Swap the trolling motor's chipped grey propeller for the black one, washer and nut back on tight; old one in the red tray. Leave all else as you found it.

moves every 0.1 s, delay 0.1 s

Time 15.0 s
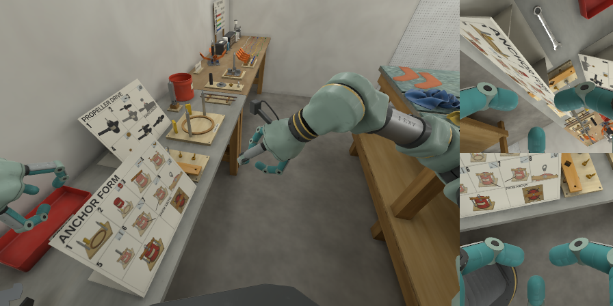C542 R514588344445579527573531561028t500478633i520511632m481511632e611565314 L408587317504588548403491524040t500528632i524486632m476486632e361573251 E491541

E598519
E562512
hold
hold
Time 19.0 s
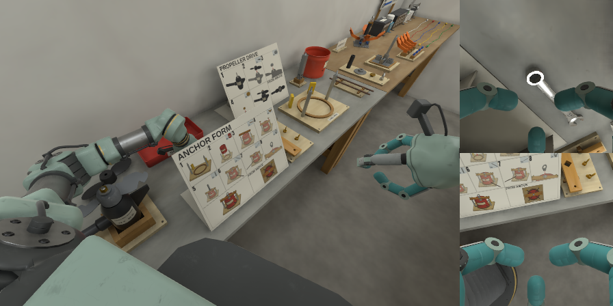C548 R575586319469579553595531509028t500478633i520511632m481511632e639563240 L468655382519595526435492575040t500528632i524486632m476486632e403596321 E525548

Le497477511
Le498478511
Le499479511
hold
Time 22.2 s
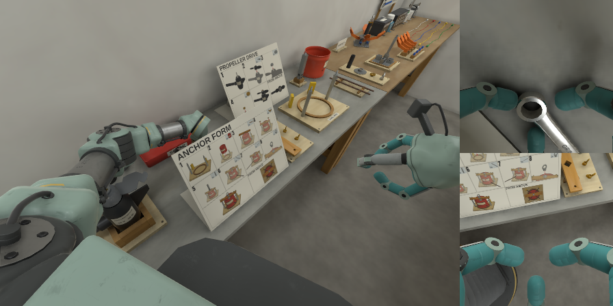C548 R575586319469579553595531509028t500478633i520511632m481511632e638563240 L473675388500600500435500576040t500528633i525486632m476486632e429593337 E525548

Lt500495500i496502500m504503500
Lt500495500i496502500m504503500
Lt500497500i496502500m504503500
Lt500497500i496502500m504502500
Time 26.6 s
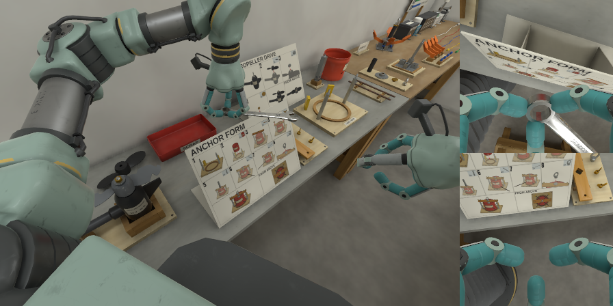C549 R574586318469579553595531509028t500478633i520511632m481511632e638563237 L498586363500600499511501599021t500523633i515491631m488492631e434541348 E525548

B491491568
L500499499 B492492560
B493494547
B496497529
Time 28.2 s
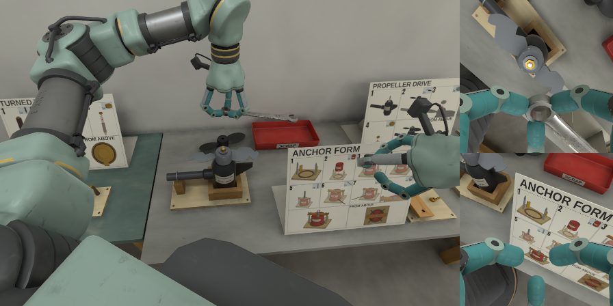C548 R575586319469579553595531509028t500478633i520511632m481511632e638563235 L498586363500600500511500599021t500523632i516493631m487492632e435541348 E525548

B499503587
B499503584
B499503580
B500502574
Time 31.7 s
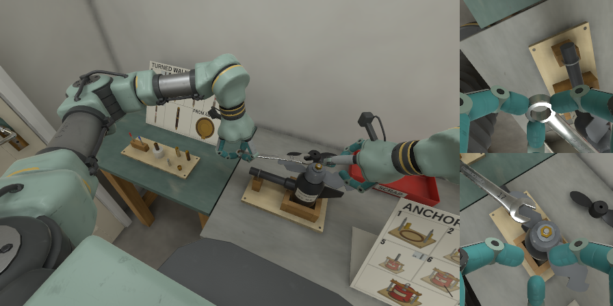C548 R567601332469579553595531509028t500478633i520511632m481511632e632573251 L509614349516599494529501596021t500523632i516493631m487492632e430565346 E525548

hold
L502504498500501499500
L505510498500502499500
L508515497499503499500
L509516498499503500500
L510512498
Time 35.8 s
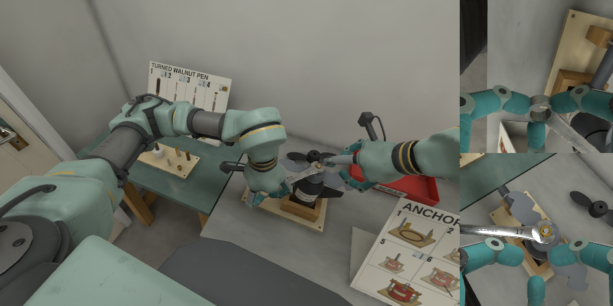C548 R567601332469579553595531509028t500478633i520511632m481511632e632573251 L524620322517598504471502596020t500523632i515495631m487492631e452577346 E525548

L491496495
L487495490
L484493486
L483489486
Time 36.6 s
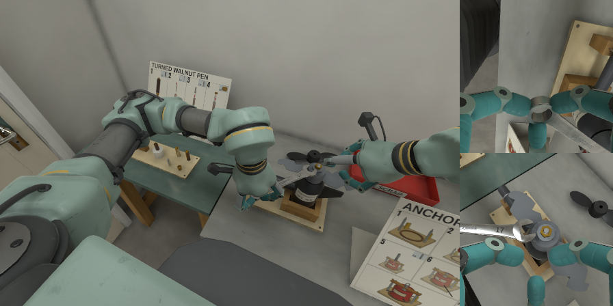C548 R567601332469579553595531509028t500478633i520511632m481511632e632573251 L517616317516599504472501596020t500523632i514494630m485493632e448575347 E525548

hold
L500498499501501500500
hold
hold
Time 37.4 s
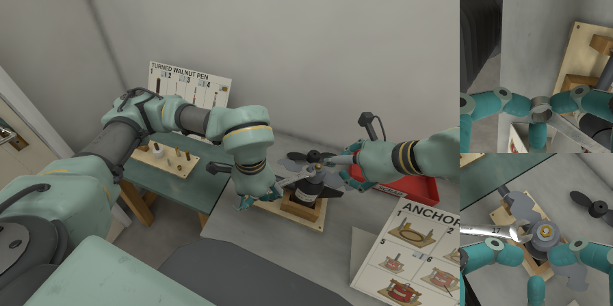C548 R567601332469579553595531509028t500478633i520511632m481511632e632573251 L517616316515599504473500596020t500523632i514494630m485493632e449574347 E525548

R499499499500501500500 L474518517502521504500i493509495
R498500502497506503500 L470542520502529505500
R497502506493513506500 L472552518503534506500
R497503508488522511500 L477554515503536506500
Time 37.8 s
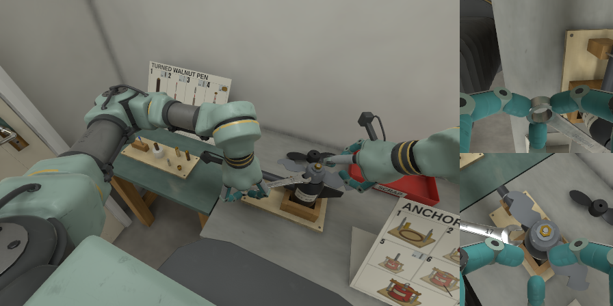C548 R567602332469579553594533506028t500478633i520511632m481511632e632573251 L509620322512599503497498600020t500523632i514494630m485493632e440572347 E525548

R498503508484529515500 L482554512502537506500
R498503507482535518500 L486557509501538506500
R498503506481538519500 L489560507501537506500
R498502505482540518500 L491564505501534505500
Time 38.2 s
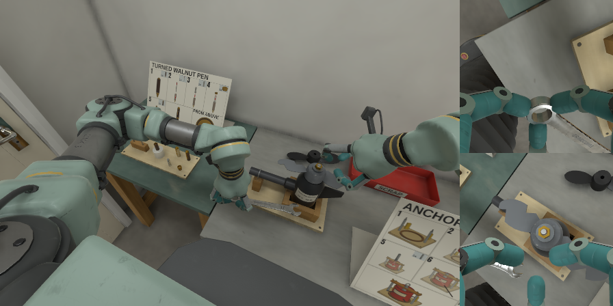C548 R567603335472583548584546469028t500478633i520511632m481511632e629575256 L503639326505600501538497592020t500523632i514494630m485493632e433576344 E525548

R498502504482540517500 L493566504500528504500t500481485i494509496m508515489
R498502504482540516500 L495557502500519502500
R498502504482541515500 L497545500500510501500
R498501504483541515500 L498531499
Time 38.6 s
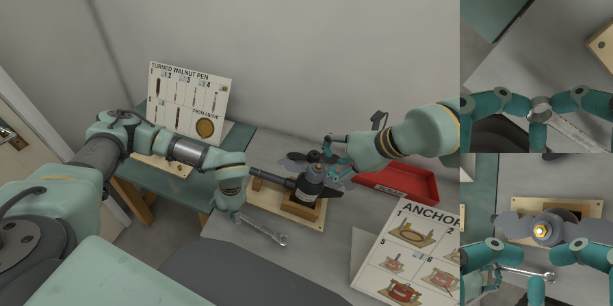C548 R566604337476588542550548428028t500478633i520511632m481511632e625576262 L501660328500600500564500577020t500523632i514494630m485493632e434584342 E525548

R499501503483542514500e485506517 L499523498
R499501503484542513500 L500520499
R499501503484543512500 L500520499
R498501503485543511500e488496516 L500520499
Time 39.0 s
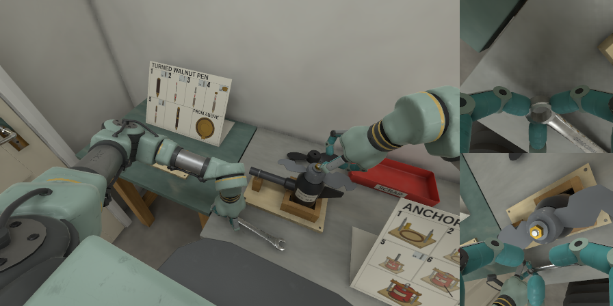C548 R566605338479591536509538408028t500478633i520511632m481511632e621578267 L501668328500600500566500576020t500523632i514494631m485493631e435589340 E525548

R498501504485544511500e491492514 L499518499
R499502504486544510500e492487514 L500512499i492510493m508514490
R499502503486544509500e493486513
R499501503486544508500 Lt500485489i494507494m505511494
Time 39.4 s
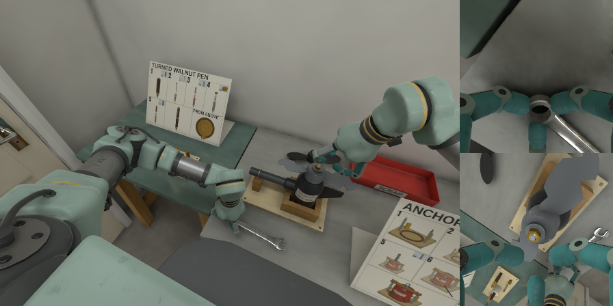C548 R566607339484595528453518413028t500478633i520511632m481511632e617576271 L501675328500600500565500576020t500523631i515494633m486493630e435593338 E525548

R499502502487545507500e491487514 Lt500486491i495507495m504510495
R498502503487545506500e491487513
R499502503488546505500 Lt500484489
R499502503489546505500e490488513
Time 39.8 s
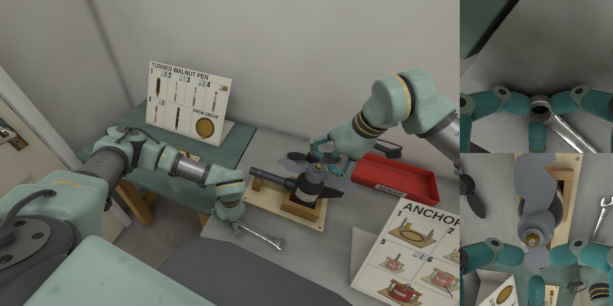C548 R566608340489597520416501446028t500478633i520511632m481511632e615572276 L501675328500600500565500576021t500523631i515494633m485493630e435593338 E525548

R499503503489546504500
R499503502490546503500e490488512
R499503503490546502500
R499503503491546501500e488490512
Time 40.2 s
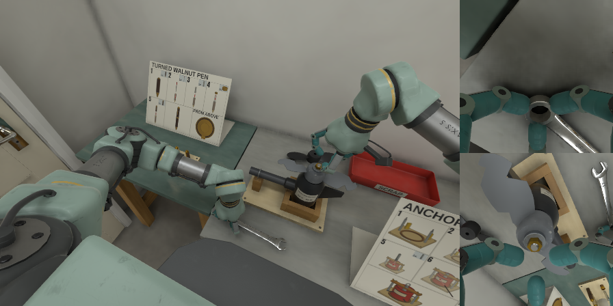C548 R566609342493599512400493496028t500478633i520511632m481511632e612569279 L501675328500600500565500576021t500523631i515493633m485493630e435593338 E525548

R499504503491546500500e487492512
R499505502492547500500e487490513 Li495508494m504510496
R499507502492546499500e487494511
R499511502494540498500
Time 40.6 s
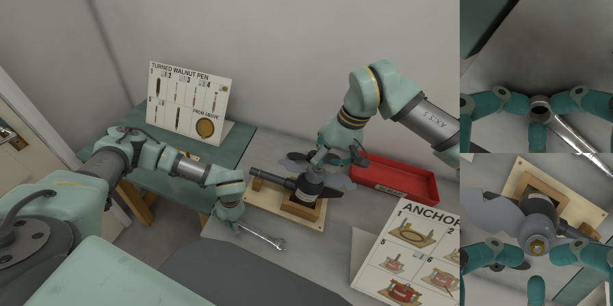C548 R565611343497600505412495547028t500478633i520511632m481511632e608565283 L501675328500600500565500576021t500523631i515493633m485493630e435593338 E525548

R499516501495532498500
R500519500497520498500
R500519499
R501513499e498506500
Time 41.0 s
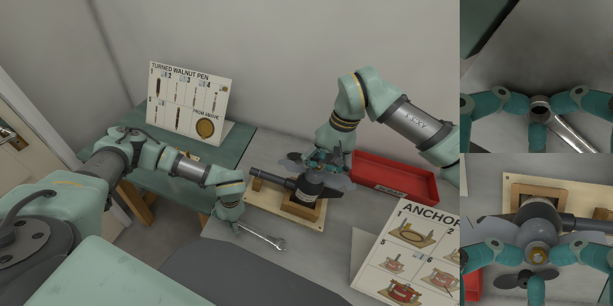C548 R565616343500600500432500574028t500478633i520511632m481511632e605567286 L501675328501600500565500576021t500523631i515493632m485493630e435593338 E525548

hold
L500498499501501501500
Li494508493m504510497
hold
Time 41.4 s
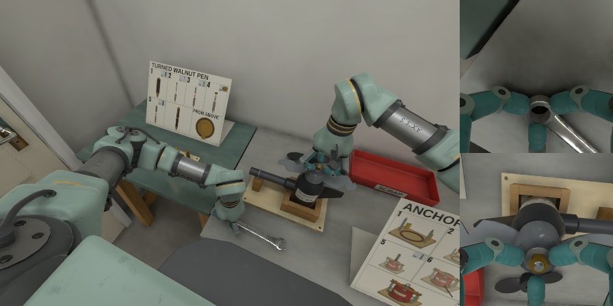C548 R565619343500600500434501575028t500478633i520511632m481511632e604568285 L501675328500600500566500575021t500523631i515493632m485493630e435593338 E525548

hold
hold
hold
L501499499
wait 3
R500498499t500504500i496498500m504498500 L500499498500500500500t500488493i495506494m504505498
R500498500500497500500 Lt500496497i498502498m501503499
R500498500500491500500t500504500i496498500m504498500 Lt500501500i501500500m499500500
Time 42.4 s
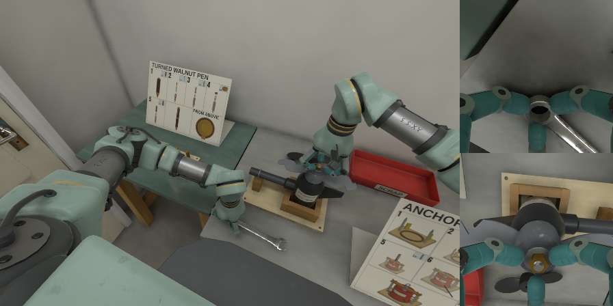C548 R565619343500600500434501575027t500479633i519511633m481511633e604568285 L501675328500600500566500575021t500522631i515493632m485492630e435593338 E525548

R500499500501483500500t500504500i496498500m504498500 Lt500503500i502499500m498499500
R500499499500468501500t500504500i496498500m504498500 Lt500503500i503499500m497499500
R500499499500454501500t500504500i496498500m504498500 Lt500504500i504498500m497498500
R501498498500441500500t500501500i501500500m504497500 Lt500504500i507495500m494496501
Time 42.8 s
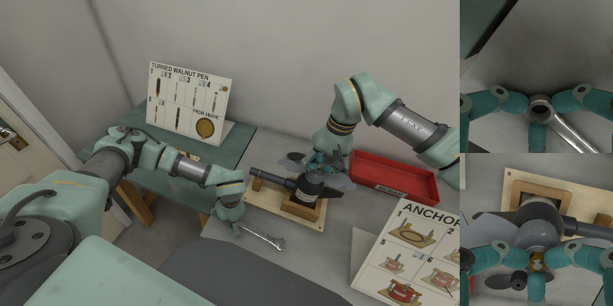C548 R565619344500600500423500564016t500484633i514508633m486508633e604567286 L501675328500600500566500575026t500525631i517492633m483491631e435593338 E525548

R501499499501434500500t500499500i501500500m504497500 Lt500501501
R501499499500430500500t500502498i497497498m502499498 Lm496497501
R501499498500428500500t500504497i493495495m505497495 Lm498498501
R501499498500427500500t500507496i489493493m509496493
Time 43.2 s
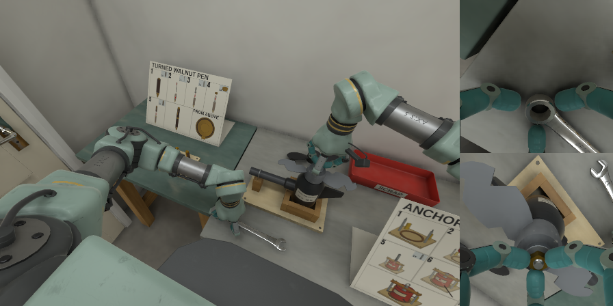C548 R565619344500600500400500499015t500485633i515510633m488506633e605562286 L501675328500600500566500575037t500528632i523488633m478488632e436593338 E525548

R501499498500427500500 Li500499500
R501499498500427500500
R502499498500428500500i490492493e499489501 L501499499
R502499498500428500500
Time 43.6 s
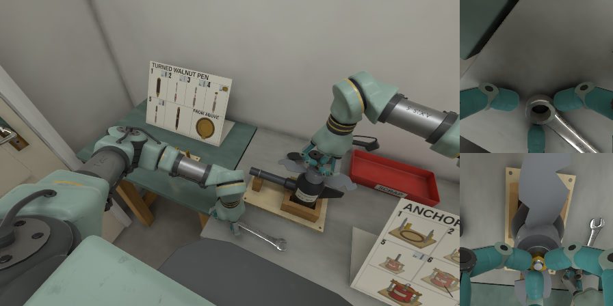C548 R565619344500600500426500433014t500486632i513510633m487506633e606556286 L501675328500600500566500575038t500527632i524487633m477487632e436593338 E525548

R502499498500427500500m511497493
R502499498500427500500
R502499498500427500500
R503499499500428500500
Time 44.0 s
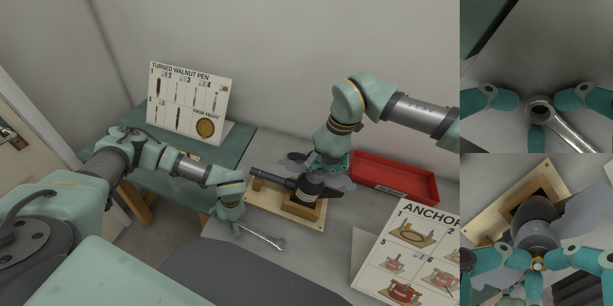C548 R565619344500600500509500400014t500486632i513510633m486505633e606552286 L501675328500600500566500575038t500527632i523486633m477487632e436593338 E525548

R503499499500427500500
R503499499500427500500
R503499499500427500500
R503500499500428500500i492492494m512498493
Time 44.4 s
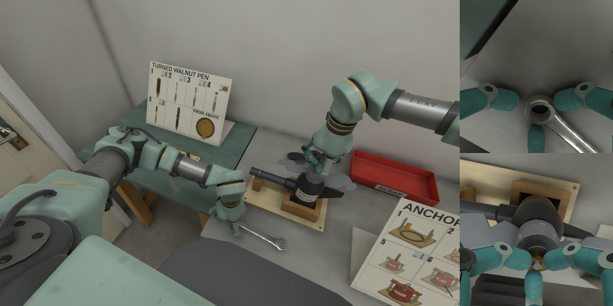C548 R565619344500600500573500431014t500486632i512509633m486505633e605547287 L501675328500600500566500575038t500527632i523486633m477487632e436593338 E525548

R502500500500427500500
R502500500500427500500e497495501
R502500500500427500500
R502500500500427500500
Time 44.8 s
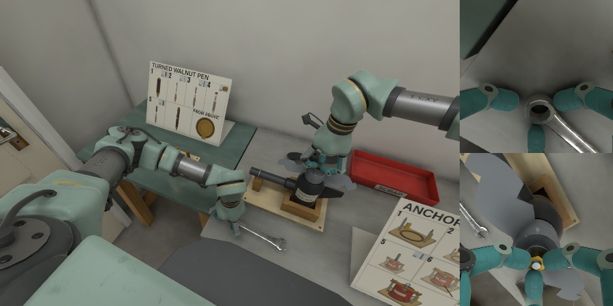C548 R565619344500600500599500517014t500485632i512509633m486505633e604544287 L501675328500600500566500575038t500527632i523486633m477487632e436593338 E525548

R502500500500429500500
R502500499500436500500
R501500499500447500500
R501500499500465500500
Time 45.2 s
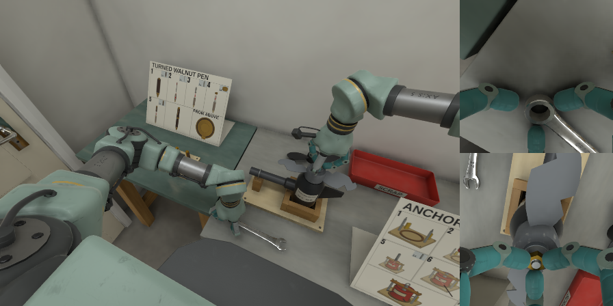C548 R565618344500600500556500583014t500485633i513508633m487506633e603541287 L501675328500600500566500575038t500527632i523486633m477487632e436593338 E525548

hold
hold
hold
R501500499500500500500
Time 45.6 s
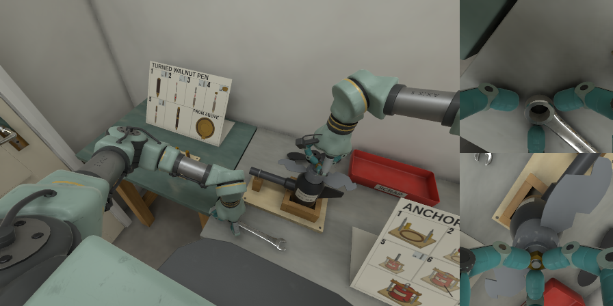C548 R565618344500600500529500596014t500485633i513508633m487506633e603540287 L501675328500600500566500575038t500527632i523486633m477487632e436593338 E525548

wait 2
Rt500508495i492494494m509497494
R501500499501504500500t500504497i496497497m505498497 L500496499t500501500i501500500m499499500
R501500499501511500500t500499500i499500500m501500500 L500490499
R501500499500525500500t500498500i501501500m499501500 L500483499
R501500499500541500500t500497500i502502500m497502500 L501477500m499500500
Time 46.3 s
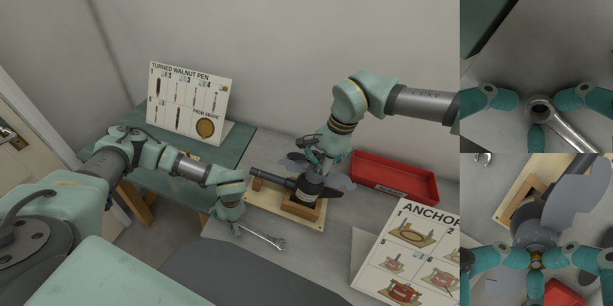C548 R565618344500600500530500595014t500485633i513508633m487506633e603540287 L501675328500600500566500575038t500528632i524486633m477486632e436593338 E525548

R500501499500556500500t500496500i504503500m495502500 L501472503501500499500
R500500498500566500500m496502500 L502466507502500498500
R500499498500571500500t500498500e502512500 L502461512503500496500
R500498498500574500500i501500500m499501500 L503457515504500493500
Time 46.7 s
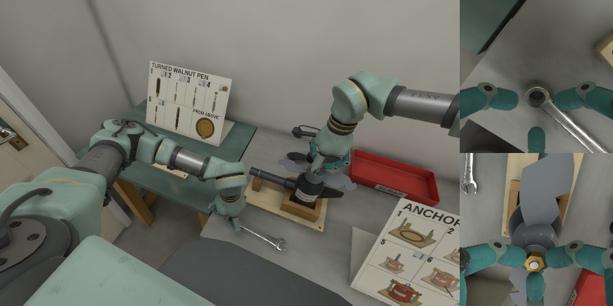C548 R565619344500600500576500565022t500480633i516510633m484508632e603542287 L501666329501600501566498575040t500528632i524486633m476486632e434588340 E525548

R500499498500575500500t500501500m499501500 L503456517506500491500
R500499498500575500500t500501500m500501500 L503455519508500489500
R500498499500575500500m500501500 L503456519509500487500
R500499498500575500500 L504456520510500485500
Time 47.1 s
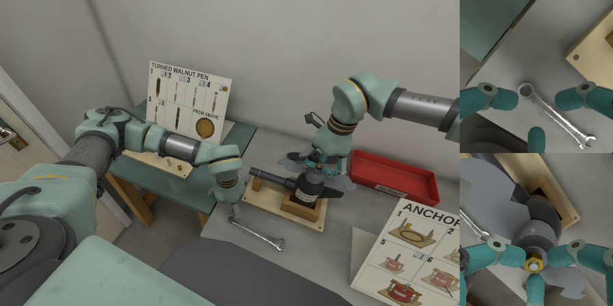C548 R565619344500600500599500487024t500480633i517510633m483509632e604545287 L503652335510599507565488575040t500528632i524486633m476486632e428581341 E525548

R500499498500576499500 L504457520510500484500
R500499498500575499500e499516502 L503457520511500484500
R500499498500575500500 L503457520511500484500
R500499498500575500500 L504457521511500485500
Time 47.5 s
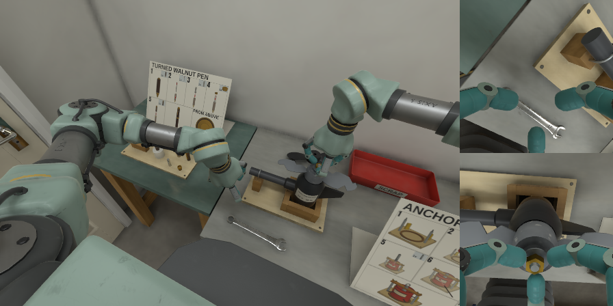C548 R565619344500600500556500417023t500480633i517510633m483509633e605549286 L504638342527595518562469572040t500528632i524486633m476486632e419576340 E525548

R501499498500576500500 L504457521510500485500
R501499498500575500500 L505457521509500486500
R501499499500575499500 L504457520508500487500
R500499499500575499500 L505458520507500489500
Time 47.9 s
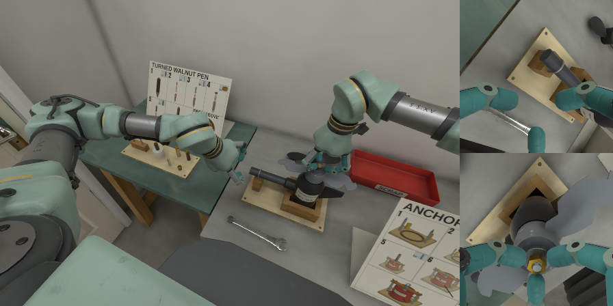C548 R565619344500600500474500403023t500480633i517510633m483509633e606553286 L506624350542586529555451568040t500528632i524486633m476486632e411572337 E525548

R500499499500575500500 L504460519506500492500
R500499498500575500500 L504465517504500494500
R501499498500575500500e498521499 L503471514
R500499498500575500500 L503478510502500498500
